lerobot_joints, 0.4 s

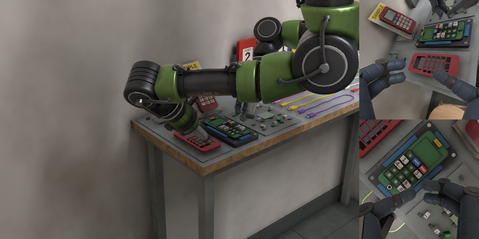R joints -29 -3 89 40 -86 57, 395 44 37, 27 21 -94, 78 -62 8, 9, tips 0 -13 129, 12 13 130, -12 13 130. L joints 33 -11 94 32 -110 -45, 397 221 84, 55 -66 -52, -80 -24 -54, 40, tips 0 29 130, 12 -28 131, -12 -28 131. Torso joints 775. Base. Camera -349 811 534, 72 -54 -42, -61 -79 -3
{"right_j1.pos": -29.2, "right_j2.pos": -3.4, "right_j3.pos": 89.1, "right_j4.pos": 39.5, "right_j5.pos": -85.9, "right_j6.pos": 56.8, "right_grip.pos": 7, "right_thumb_x.pos": 0.0, "right_thumb_y.pos": -13.4, "right_thumb_z.pos": 128.6, "right_index_x.pos": 11.5, "right_index_y.pos": 12.9, "right_index_z.pos": 129.6, "right_middle_x.pos": -11.5, "right_middle_y.pos": 13.4, "right_middle_z.pos": 129.7, "left_j1.pos": 33.2, "left_j2.pos": -11.2, "left_j3.pos": 94.1, "left_j4.pos": 32.0, "left_j5.pos": -110.3, "left_j6.pos": -45.2, "left_grip.pos": 32, "left_thumb_x.pos": 0.0, "left_thumb_y.pos": 29.4, "left_thumb_z.pos": 129.9, "left_index_x.pos": 11.5, "left_index_y.pos": -28.3, "left_index_z.pos": 130.8, "left_middle_x.pos": -11.5, "left_middle_y.pos": -27.8, "left_middle_z.pos": 130.8, "t1.pos": 775.0, "forward.pos": 0.0, "left.pos": 0.0, "turn_left.pos": 0.0}

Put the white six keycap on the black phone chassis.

{"right_j1.pos": -32.5, "right_j2.pos": -1.6, "right_j3.pos": 89.6, "right_j4.pos": 17.9, "right_j5.pos": -101.3, "right_j6.pos": 21.7, "right_grip.pos": 9, "right_thumb_x.pos": 0.0, "right_thumb_y.pos": -14.9, "right_thumb_z.pos": 129.4, "right_index_x.pos": 11.5, "right_index_y.pos": 13.7, "right_index_z.pos": 130.1, "right_middle_x.pos": -11.5, "right_middle_y.pos": 14.4, "right_middle_z.pos": 130.2, "left_j1.pos": 33.3, "left_j2.pos": -11.2, "left_j3.pos": 94.1, "left_j4.pos": 32.0, "left_j5.pos": -110.3, "left_j6.pos": -45.3, "left_grip.pos": 32, "left_thumb_x.pos": 0.0, "left_thumb_y.pos": 29.7, "left_thumb_z.pos": 130.0, "left_index_x.pos": 11.5, "left_index_y.pos": -28.4, "left_index_z.pos": 130.8, "left_middle_x.pos": -11.5, "left_middle_y.pos": -27.6, "left_middle_z.pos": 131.1, "t1.pos": 775.0, "forward.pos": 0.0, "left.pos": -0.1, "turn_left.pos": 0.0}
